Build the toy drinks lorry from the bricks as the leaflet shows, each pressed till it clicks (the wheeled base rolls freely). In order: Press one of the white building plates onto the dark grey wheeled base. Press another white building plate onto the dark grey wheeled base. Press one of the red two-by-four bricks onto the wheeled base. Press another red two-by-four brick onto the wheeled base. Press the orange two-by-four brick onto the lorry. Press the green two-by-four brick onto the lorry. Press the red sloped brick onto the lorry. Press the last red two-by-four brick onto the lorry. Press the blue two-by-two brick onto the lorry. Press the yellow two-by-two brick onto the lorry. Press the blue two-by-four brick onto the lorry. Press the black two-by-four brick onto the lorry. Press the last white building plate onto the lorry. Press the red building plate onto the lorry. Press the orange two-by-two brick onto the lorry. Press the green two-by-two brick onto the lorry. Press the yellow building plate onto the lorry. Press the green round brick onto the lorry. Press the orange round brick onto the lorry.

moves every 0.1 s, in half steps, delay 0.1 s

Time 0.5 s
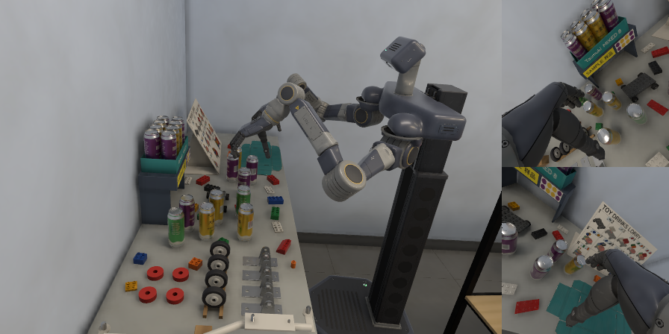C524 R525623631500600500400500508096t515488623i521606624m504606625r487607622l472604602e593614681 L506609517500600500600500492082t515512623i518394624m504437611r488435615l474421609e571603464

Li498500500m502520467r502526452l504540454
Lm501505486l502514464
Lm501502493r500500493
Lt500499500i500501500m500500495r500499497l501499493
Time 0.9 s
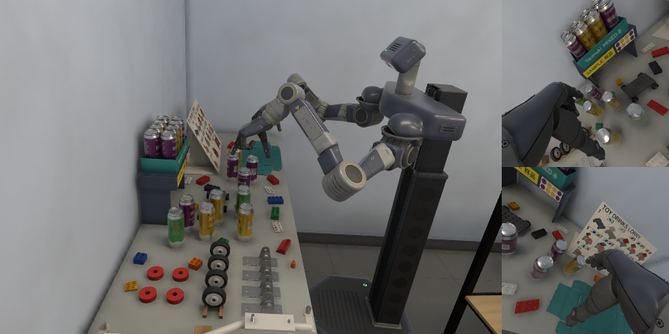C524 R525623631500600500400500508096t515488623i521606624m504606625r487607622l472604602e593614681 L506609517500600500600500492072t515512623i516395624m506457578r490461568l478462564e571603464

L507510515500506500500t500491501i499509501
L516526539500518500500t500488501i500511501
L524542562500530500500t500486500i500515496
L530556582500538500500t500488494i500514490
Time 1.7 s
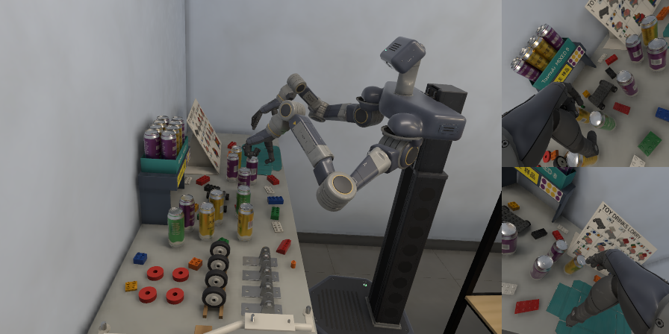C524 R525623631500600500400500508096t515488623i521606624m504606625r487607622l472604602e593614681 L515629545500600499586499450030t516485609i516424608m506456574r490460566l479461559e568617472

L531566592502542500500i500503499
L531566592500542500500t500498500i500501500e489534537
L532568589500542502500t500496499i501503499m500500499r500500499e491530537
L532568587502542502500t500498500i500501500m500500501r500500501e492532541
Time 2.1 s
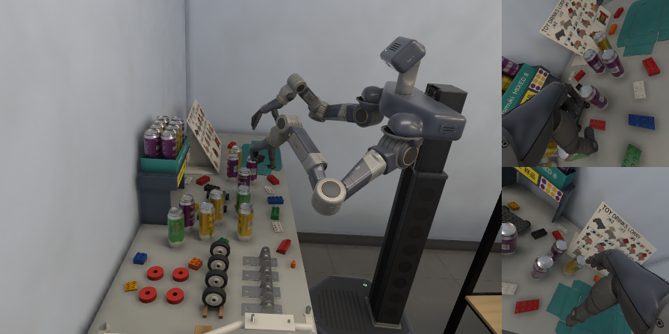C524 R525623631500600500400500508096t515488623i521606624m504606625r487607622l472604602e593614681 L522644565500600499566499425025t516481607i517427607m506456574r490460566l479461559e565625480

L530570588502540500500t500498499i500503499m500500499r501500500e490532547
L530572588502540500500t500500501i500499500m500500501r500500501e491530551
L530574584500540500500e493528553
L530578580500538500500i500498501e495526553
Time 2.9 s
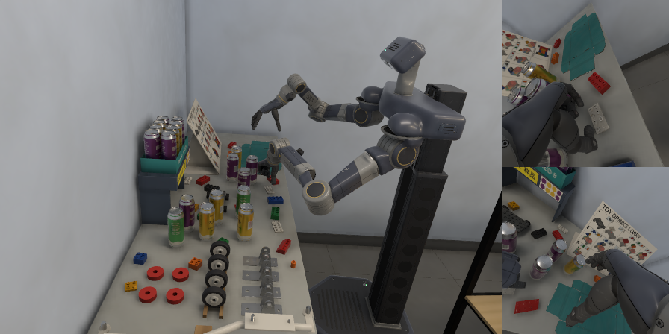C524 R525624631500600500400500508096t515488623i521606624m504606625r487607622l472604602e593614681 L531674594500600500526500403023t516480607i517426608m506456575r490460566l479461559e564637498

L502502498500500500500
hold
hold
L500510498
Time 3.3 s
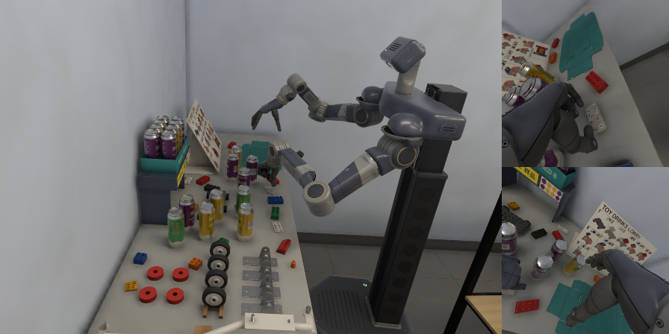C524 R525623631500600500400500508096t515488623i521606624m504606625r487607622l472604602e593614681 L531675594500600499525500403023t517479606i517426608m506456575r490460566l479461559e564637498

L498532496
L500542496
L502540498
L502528498
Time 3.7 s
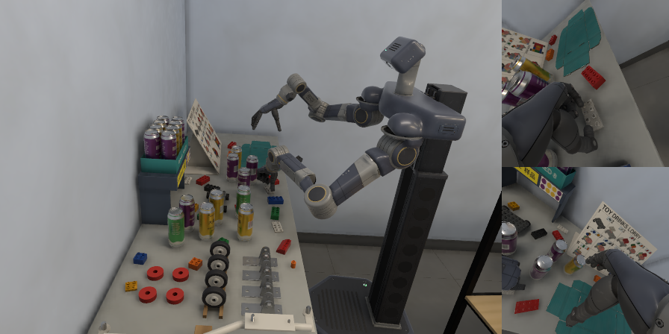C524 R525623631500600500400500508096t515488623i521606624m504606625r487607622l472604602e593614681 L531683594500600500526500403023t517479606i517426608m506456575r490460566l479461559e567641498

L502516498
L502508498
Lt500500501
hold
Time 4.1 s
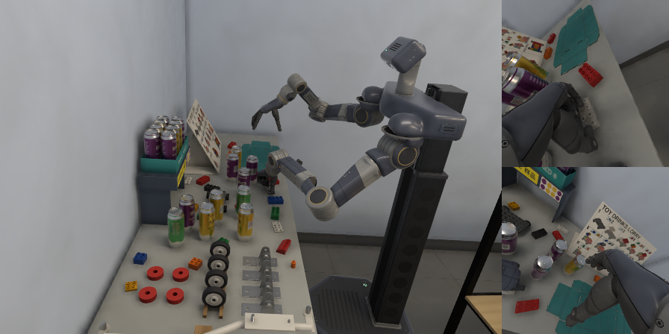C524 R525623631500600500400500508096t515488623i521606624m504606625r487607622l472604602e593614681 L531684594499600500526500403023t517480606i517427607m506456575r490460566l479461559e567642498

hold
Li499500501
Li500504501
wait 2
Li500504501
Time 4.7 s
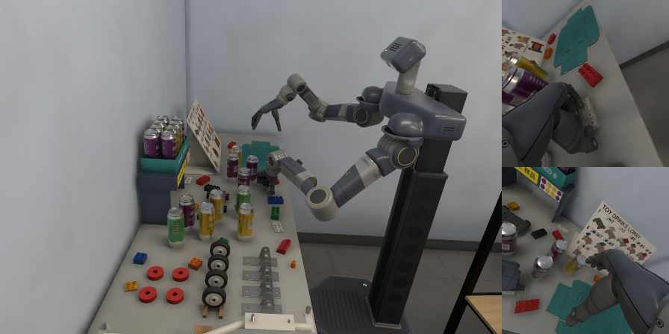C524 R525624631500600500400500508096t515488623i521606624m504606625r487607622l472604602e593614681 L531685594499600500525500403022t517480607i517430607m506456575r490460566l479461559e568642498

Lt500498499i500500501
Lt500496499i500503499m500500498r500500499l500500499
Lt500492498i501505498m500500497r500500497l500500497
Lt500492498i501507498
Lm500500497r500500497
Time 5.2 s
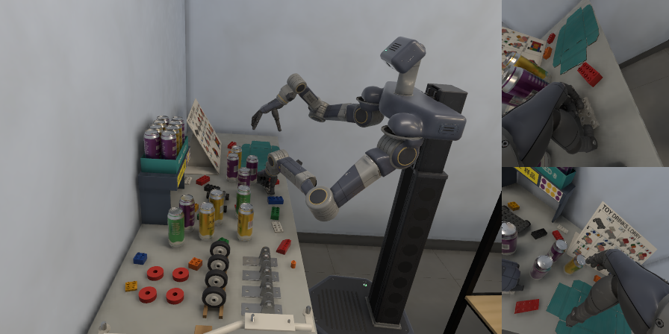C524 R525623631500600500400500508096t515488623i521606624m504606625r487607622l472604602e593614681 L531685594500600500525500403020t517478606i517431607m506456573r490460564l479460558e568642498

Lm500500497r500500497l501499498
L500502498500500500500m500500497l501499498
Lm500500497r500500497l501499498
Lm500500497r500500497l500500498
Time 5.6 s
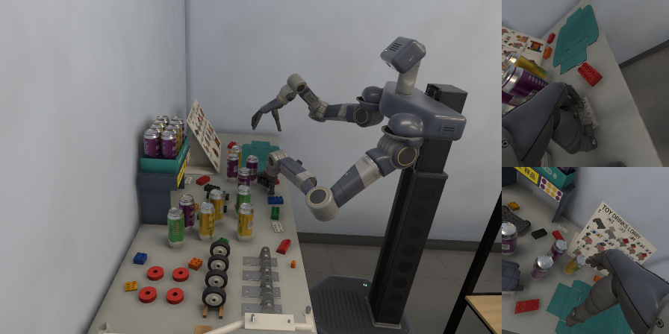C524 R525623631500600500400500508096t515488623i521606624m504606625r487607622l472604602e593614681 L531685594500600500525500403020t517478607i517430607m506456569r490460561l479460555e568642498

L502500498
L502494498m500500497r500499497l500500498
L502478498e488484499
L502454500t501496498i501505498m500500497l500499498
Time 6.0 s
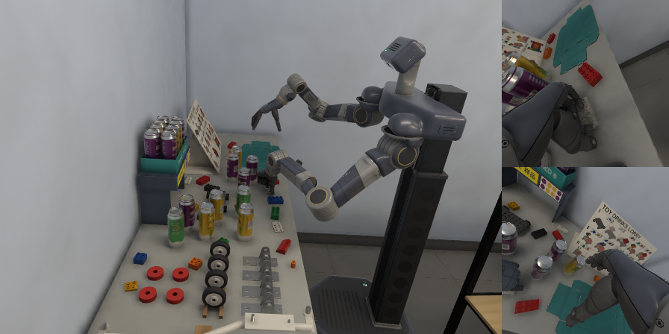C524 R525624631500600500400500508096t515488623i521606624m504606625r487607622l472604602e593614681 L531684594500600500525500403019t517478607i517430608m506456566r490459558l479459553e567641498

R504498498 L500424498500496500500t500498499i500503499m500499498r500499499
L498396498500486500500m500499500r500499500l500499500
L489384493500476500500l500500501e470446501
L477384488500468500500t500497499i501504498m500500502r500499501e468440501
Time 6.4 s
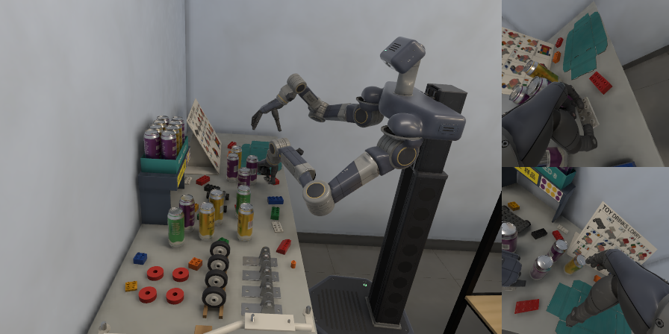C524 R525623631500600500400500508096t515488623i521606624m504606625r487607622l472604602e593614681 L530666594500600500532500405020t517477607i517430608m506455564r490458557l478458552e561632497

L460392480500462500500i501505498m500500501e472442503
L445402473500458500500t500498499i501504498e474440504
L426418465500456500500
L414436460500454500500
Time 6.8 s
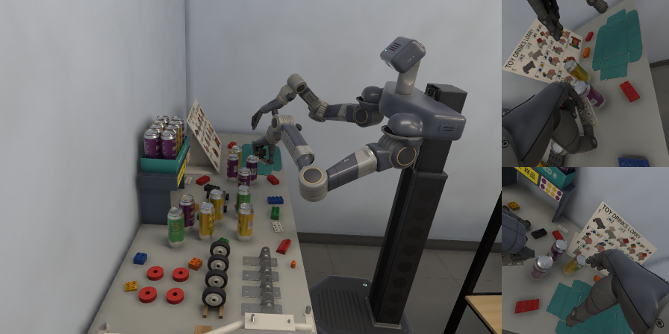C524 R525624631500600500400500508096t515488623i521606624m504606625r487607622l472604602e593614681 L519643589500600500559500419020t517477607i517430608m506455565r490458558l478459552e556619498

L403458455500452500500m500500501r499500501l501501501
L397482451500452502500
L397510451500450502500e493482513
L401534455500448502500t500497498i501505498m500500499r500500499l500499499e494490519
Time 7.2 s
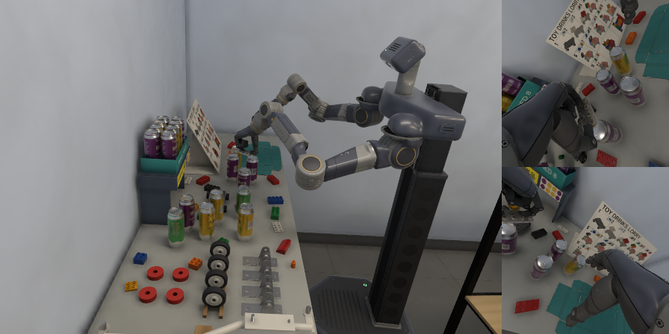C524 R525624631500600500400500508096t515488623i521606624m504606625r487607622l472604602e593614681 L497636579500600500584500446020t517477607i517430608m506455566r490458559l479460553e554613500

L416560460500448502500t500496498i501506498m500500498r500500498e496508524
L433584468500450502500t500495498l500499498e501524528
L456604478498456502500t500494498i501507497m500500498r500499498e505536530
L477616488498466502500i501508497e508542525
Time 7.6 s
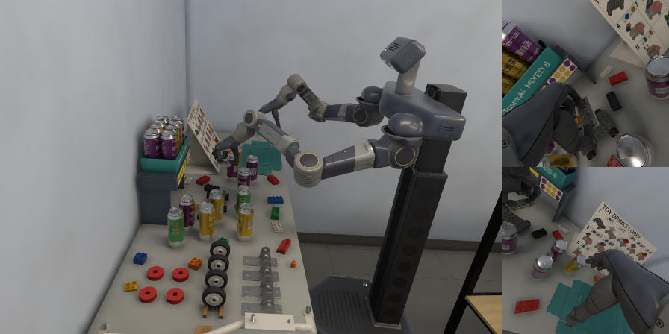C524 R525624631500600500400500508096t515488623i521606624m504606625r487607622l472604602e593614681 L480650571500600500598500481020t517477607i517430608m506455564r490458557l478459552e554617506

L493606495500480502500
L502584498500492502500
L504552498t500495498i501507497
L504522500t500497499i501504498
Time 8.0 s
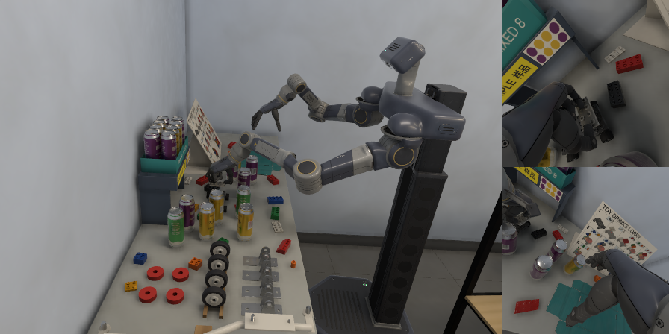C524 R525624631500600500400500508096t515488623i521606624m504606625r487607622l472604602e593614681 L478671570500600500600500495020t517477607i517430608m506455563r490457556l478458551e556624508

Lt500498499i501504499m500500501r500500501
Lm500500502r500501501l501500501
L502498498r500501502
Ll501501502
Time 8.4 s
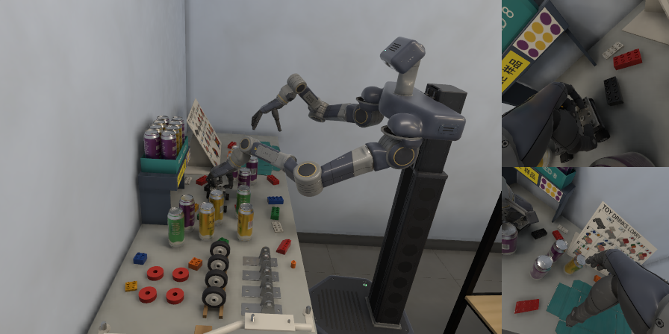C524 R525624631500600500400500508096t515488623i521606624m504606625r487607622l472604602e593614681 L478673571499600500600501494020t517477607i517430608m506455565r490458557l479459552e556625508

hold
L504496496
hold
hold
L502500498
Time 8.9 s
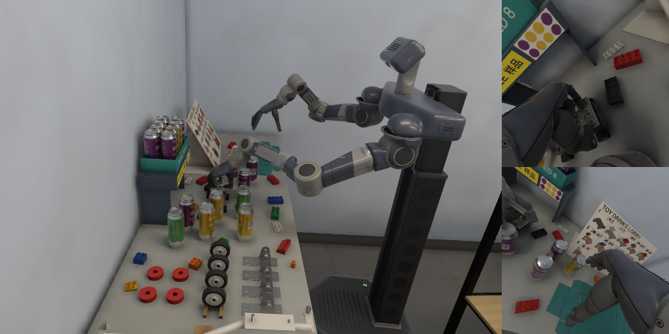C524 R525624631500600500400500508096t515488623i521606624m504606625r487607622l472604602e593614681 L478672570499600500600501494020t517477607i517430608m506455565r490458558l479459553e556625508

L504510498
L506516495
L506512495
hold
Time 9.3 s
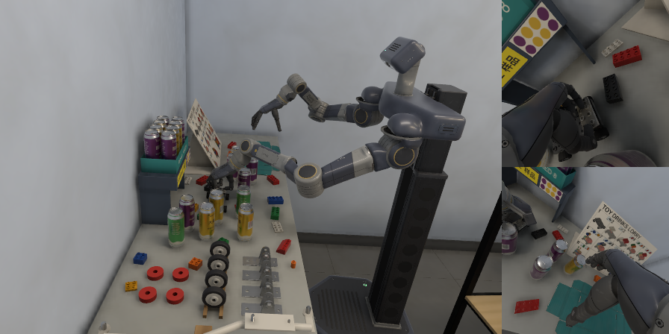C524 R525624631500600500400500508096t515488623i521606624m504606625r487607622l472604602e593614681 L478675570499600500600501494020t517477607i517430608m506455565r490458558l479459553e557626507

hold
hold
L502498498502500502500
L500500498502498504500
hold
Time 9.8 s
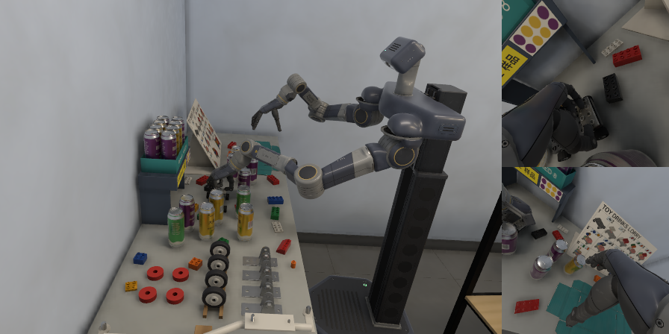C524 R525624631500600500400500508096t515488623i521606624m504606625r487607622l472604602e593614681 L478675570498600501600502495020t517477607i517430608m506455565r490458558l479459553e557627507

hold
L502500500
L502502500
L504504498
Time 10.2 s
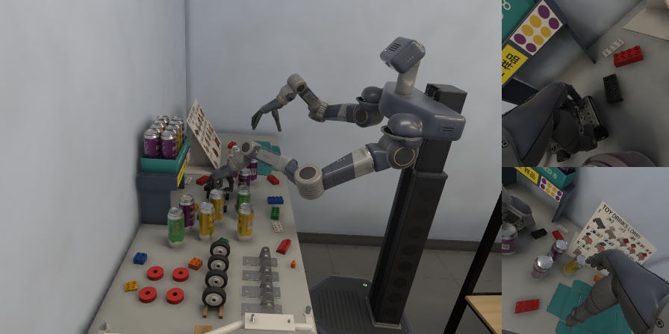C524 R525624631500600500400500508096t515488623i521606624m504606625r487607622l472604602e593614681 L478676570498600501600502495020t517477607i517430608m506455565r490458558l479459553e557627507

L504502498
Li500505498m500500501
L502502498t500497499
Lt501496499i501506497m500500499r500500499l500499499
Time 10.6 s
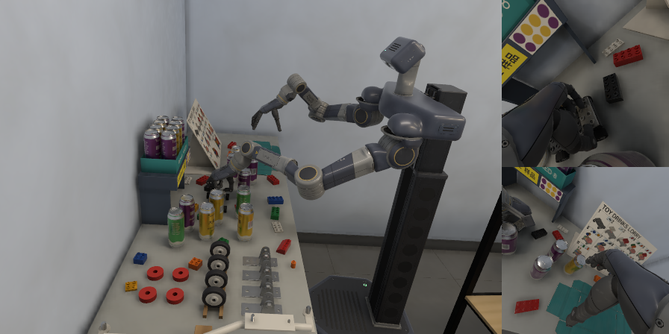C524 R525624631500600500400500508096t515488623i521606624m504606625r487607622l472604602e593614681 L478676570497600501600503495020t516477607i517430608m506455566r490458558l479459553e557627507

Lm500500498r500499498
L502502500t501495499i501507497l500499498
Lt500494498i501508497m500500498r500499498
L502504498
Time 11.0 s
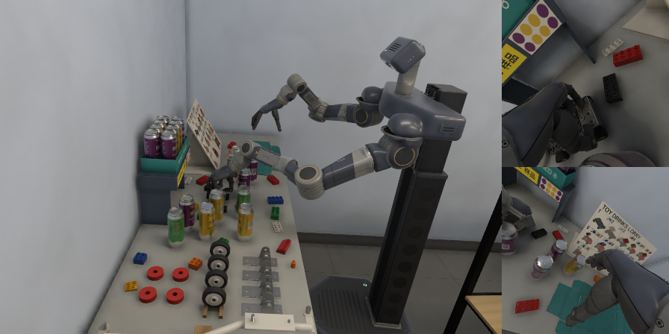C524 R525624631500600500400500508096t515488623i521606624m504606625r487607622l472604602e593614681 L478676570498600501600503495020t517477607i517430607m506455564r490457557l478458551e557627507

L503510494
L503514492
L505518493
L505522493498500496500
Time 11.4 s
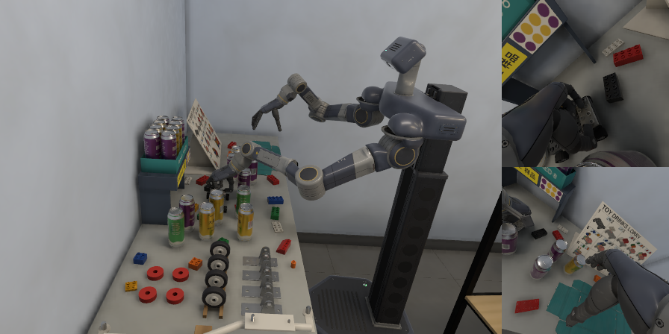C524 R525623631500600500400500508096t515488623i521606624m504606625r487607622l472604602e593614681 L478676569497600501600503495020t517477606i517429607m506455563r490457556l478458551e557628507

L505524493
L505528493
L507532491498498496500
L507532489
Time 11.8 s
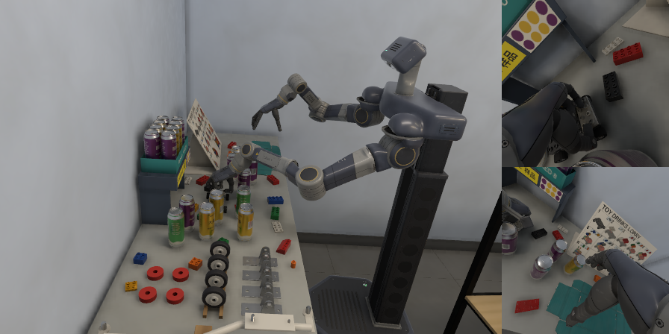C524 R525623631500600500400500508096t515488623i521606624m504606625r487607622l472604602e593614681 L478677569497600500600503495020t517477605i517429606m506455563r490457556l478458551e558628507

L507538489
L507540489497500494500
L498500500500500500500
hold
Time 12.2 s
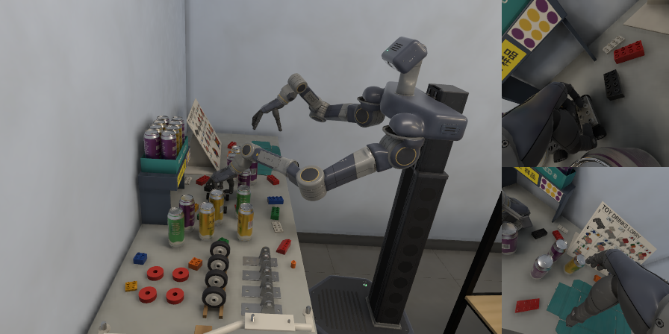C524 R525624631500600500400500508096t515488623i521606624m504606625r487607622l472604602e593614681 L478677568497600500600503495020t516477605i517429607m506455563r490457556l478458551e558628507

hold
hold
hold
L502504496
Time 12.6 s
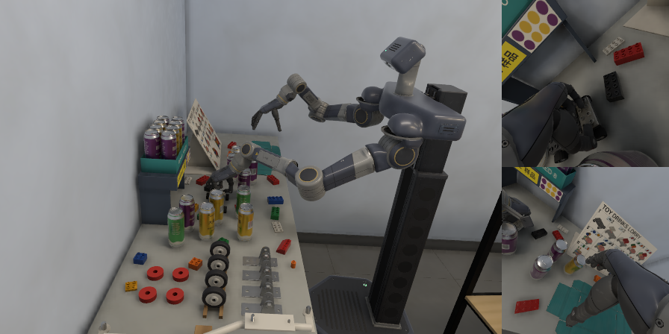C524 R525623631500600500400500508096t515488623i521606624m504606625r487607622l472604602e593614681 L478677569497600500600503495020t517477606i517430607m506455563r490457556l478458551e558628507

hold
hold
hold
L502502498t501496499i501505499
Lt500499500i500501500
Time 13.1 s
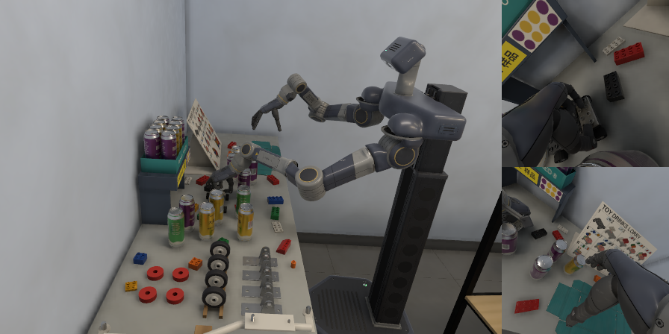C524 R525623631500600500400500508096t515488623i521606624m504606625r487607622l472604602e593614681 L478677569497600500600503495020t517477606i517430607m506455563r490457556l478458551e558628507

L502500498t500501500i500499500
L502496498t500503500i500497500
L502480498
L502462498
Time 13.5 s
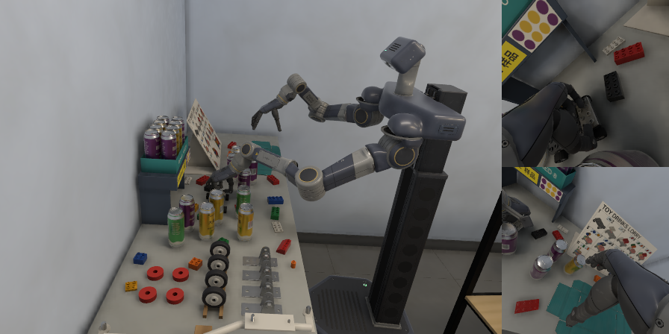C524 R525624631500600500400500508096t515488623i521606624m504606625r487607622l472604602e593614681 L478676569497600500600503495022t517479606i517428607m506455563r490457556l478458551e557628506

L502470498m500501505r500502503l501502502
Lm500502507r500503504l501502505
Lm500501509r500502505l500501504
Lm500500506r500502504l500501503
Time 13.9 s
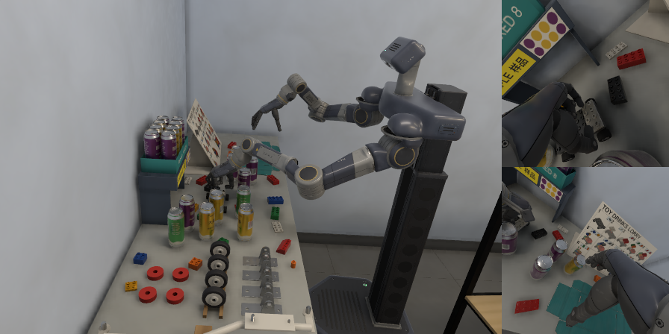C524 R525623631500600500400500508096t515488623i521606624m504606625r487607622l472604602e593614681 L478672569497600500600503495023t517480606i517427608m506457568r490459559l479460554e557626506

Lm500499504r500500505l500500502
hold
Lm500500502r500499503l500500502
L504498500m500500501r500500502
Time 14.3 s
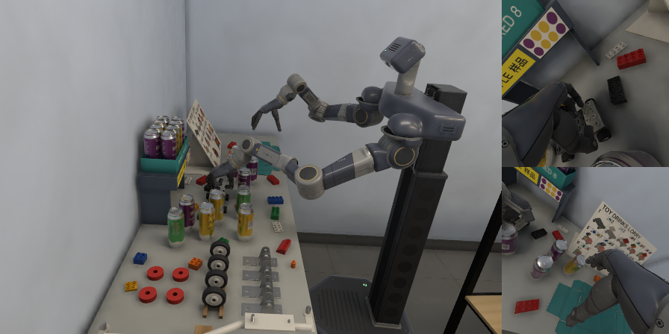C524 R525624631500600500400500508096t515488623i521606624m504606625r487607622l472604602e593614681 L478672569497600500600503495024t517480606i517427608m506456573r490460564l478460557e557626506

Ll500500502
hold
L502500498
Ll501500501
L504482498
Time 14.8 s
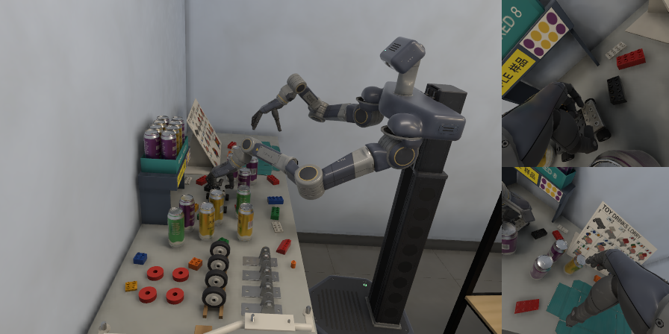C524 R525624631500600500400500508096t515488623i521606624m504606625r487607622l472604602e593614681 L478672569497600500600503495024t517480606i517427608m506456574r490460566l478460559e557626506

L506452497500502500500
L517426486500512500500e493472472
L539410466500526500500e502474438
L561416446500540498500e518488414
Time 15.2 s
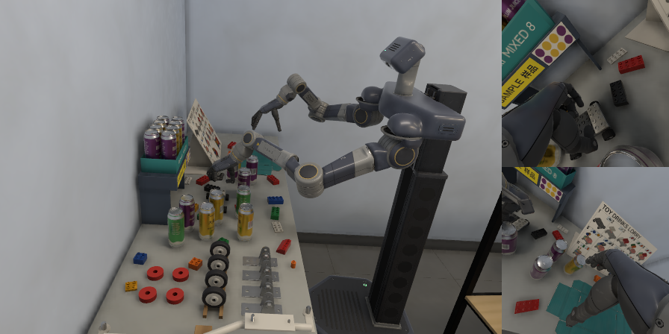C524 R525624632500600500400500508096t515488623i521606624m504606625r487607622l472604602e593614681 L481660567497600500599503489024t517480606i517427608m506456574r490460566l479461559e557622499

L578432434500552498500e535504402
L586452428500558498500e547512401
L589470425500560496500e556516408
L591482425500562496500e563522420
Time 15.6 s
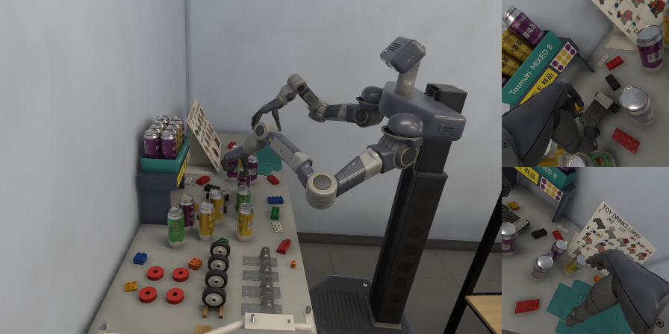C524 R525624631500600500400500508096t515488623i521606624m504606625r487607622l472604602e593614681 L497647553498600501588503452024t517480606i517427608m506456574r490460566l479461559e566624477

L593490425500564498500e566526432
L593502425500564498500e569528441
L591512425500562498500e568528451
L590528427498560498500
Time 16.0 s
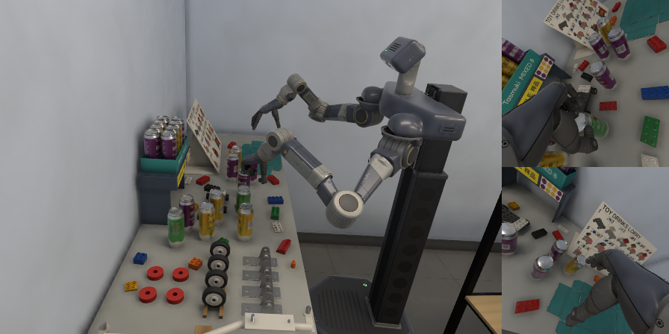C524 R525623631500600500400500508096t515488623i521606624m504606625r487607622l472604602e593614681 L517646536499600501556501417024t517480606i517427608m506456574r490460566l479461559e582630464

L588544430498560496500
L573568443500550496500
L547594463500532498500e558548501
L524600482500516498500e545544510
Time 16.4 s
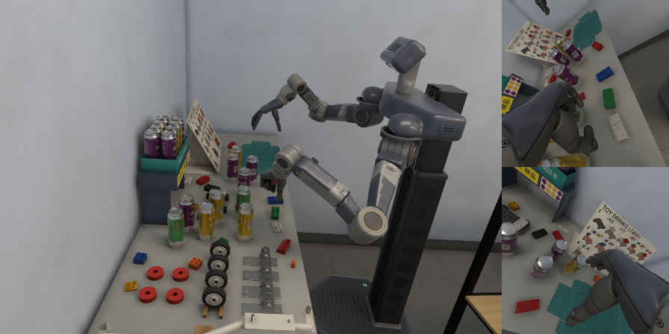C524 R525623631500600500400500508096t515488623i521606624m504606625r487607622l472604602e593614681 L534658523499600500521500402024t517480606i517427608m506456574r490460566l479461559e597640460

L511584493500506498500e530534515
L504554500
L502522500
L502504500
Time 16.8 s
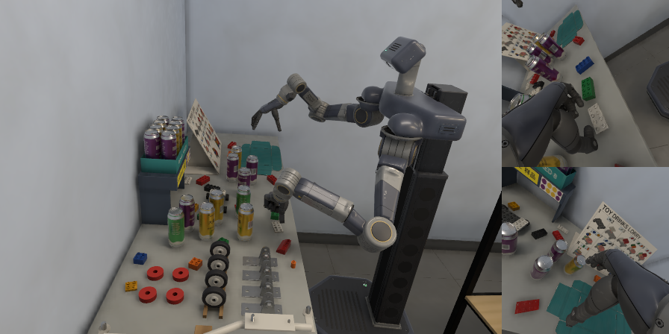C524 R525623631500600500400500508096t515488623i521606624m504606625r487607622l472604602e593614681 L535674521501600500516500401024t517480606i517427608m506456574r490460566l479461559e602645463

hold
hold
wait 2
L502498502
hold
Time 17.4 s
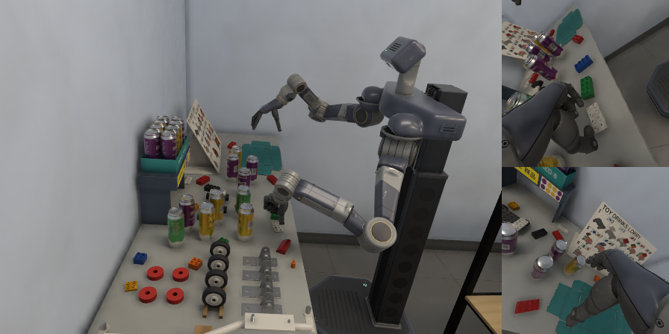C524 R525624631500600500400500508096t515488623i521606624m504606625r487607622l472604602e593614681 L535674522500600500516500401024t517480606i517427608m506456574r490460566l479461559e601645463

hold
hold
L500524500
L500546500
L502548502
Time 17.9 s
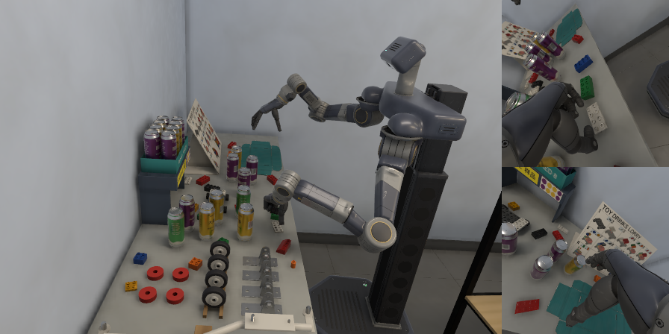C524 R525623631500600500400500508096t515488623i521606624m504606625r487607622l472604602e593614681 L535677522500600500516500401024t517480606i517427608m506456574r490460566l479461559e603647464

L502538500
L502524500
L502512500
hold
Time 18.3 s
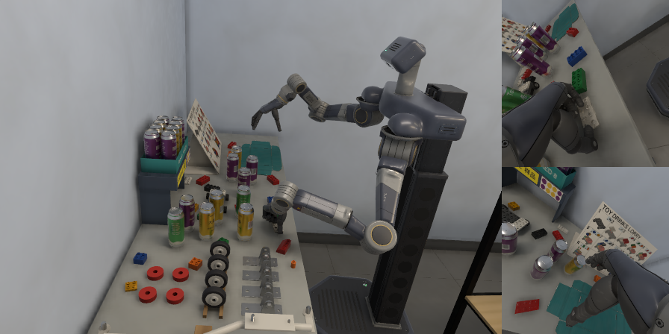C524 R525623631500600500400500508096t515488623i521606624m504606625r487607622l472604602e593614681 L535684522500600501516501401023t517480606i517427607m506456574r490460566l479461559e604650466

Li499499501
L502504500498500500500
Li499499502
Lt500497501i500503502
Lt500496500i500504501
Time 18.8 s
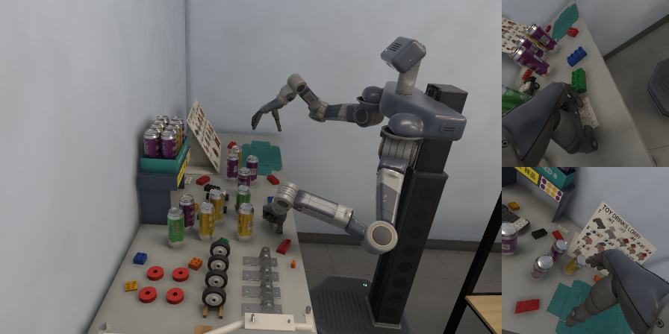C524 R525623631500600500400500508096t515488623i521606624m504606625r487607622l472604602e593614681 L535684522500600501516501401023t517480606i517428607m506456574r490460566l479461559e605650466

Lt500501500
L502506498i500504501
Lt500499500i500501500
Lt500495499i500503499m500500499r500500498l500500499
Lt500492498i501505498m500500497r500500497l500500497
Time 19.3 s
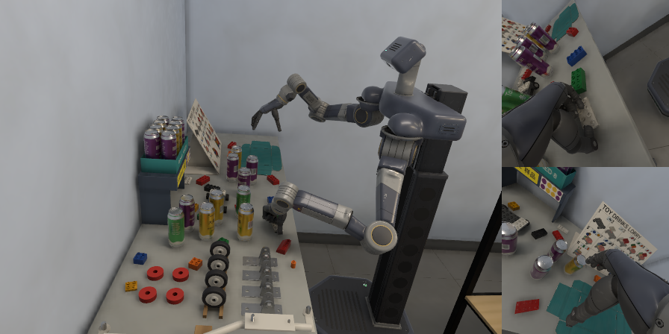C524 R525624631500600500400500508096t515488623i521606624m504606625r487607622l472604602e593614681 L535685522500600500516500401021t517479606i517431607m506456574r490460566l479461559e605650466

Li501506498
Lt500493498i501507498m500500497r500500497
Lm500500497r500500497l501499498
Lm500500497l501499498
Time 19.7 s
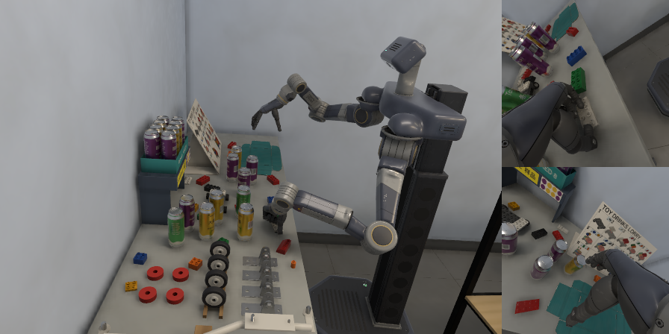C524 R525623631500600500400500508096t515488623i521606624m504606625r487607622l472604602e593614681 L535685522500600500516500401020t517478607i517430607m506456570r490460562l479460556e605650466

Lm500500497r500500497l501499498
Lm500500497r500500497l500500498
hold
L502496500m500500497r500499497l500500498
